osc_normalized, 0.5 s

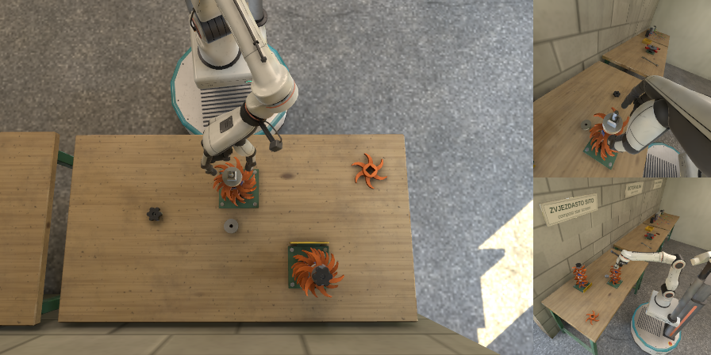R 600 23 280, 36 0 -93, 2 -100 0, 50, tips 22 17 177, 21 116 178, 9 62 104, -14 57 91, -31 57 82. Base. Camera 800 103 1214, -17 2 -98, 11 99 0

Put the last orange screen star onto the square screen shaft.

[-0.212, 0.473, 0.068, 0.010, 0.000, 0.214, 0.26, 0.000, 0.000, 0.000, 0.000, 0.000, 0.000, 0.000, 0.000, 0.000, -0.001, -0.004, 0.010, 0.009, -0.009, 0.018, 0.000, 0.000, 0.000]
